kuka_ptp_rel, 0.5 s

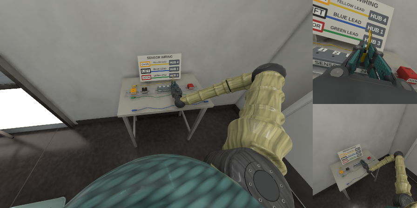R joints 105 68 35 115 -29 74 133, 764 -515 79, 95 -32 0, -32 -95 -1, 12. Torso joints 622. Base. Camera 121 -35 670, 61 -29 -74, -43 -90 0

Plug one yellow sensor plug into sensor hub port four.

PTP_REL {A1 -1.25, A2 -0.75, A3 0.00, A4 -0.79, A5 -0.44, A6 0.59, A7 1.07}
GRIP(0.0)
